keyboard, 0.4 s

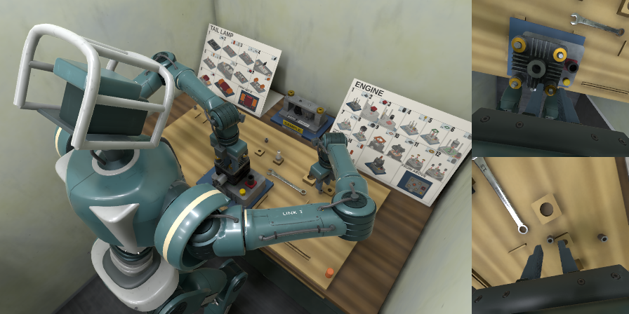R 241 875 592, 0 100 0, 83 0 55, 29. L -66 752 596, 0 100 0, 75 0 -66, 26. Base. Camera 947, -5 77 64, 100 7 0

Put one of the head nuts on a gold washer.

L> r11
